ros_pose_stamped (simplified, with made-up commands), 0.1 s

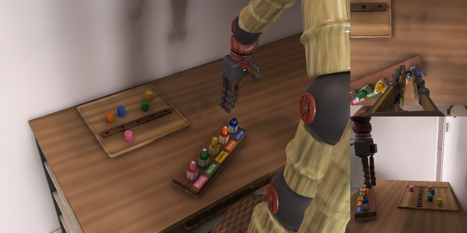R 395 -343 155, 6 -1 -100, -28 -96 -1, 14. Base. Camera -36 504 878, 47 -61 -65, -77 -63 4
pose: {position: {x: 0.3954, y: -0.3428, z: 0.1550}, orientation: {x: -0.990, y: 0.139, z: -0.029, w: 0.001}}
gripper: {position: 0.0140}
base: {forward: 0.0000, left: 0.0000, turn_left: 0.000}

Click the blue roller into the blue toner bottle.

pose: {position: {x: 0.3745, y: -0.3551, z: 0.1392}, orientation: {x: -0.990, y: 0.139, z: -0.022, w: -0.003}}
gripper: {position: 0.0085}
base: {forward: 0.0000, left: -0.0001, turn_left: 0.000}
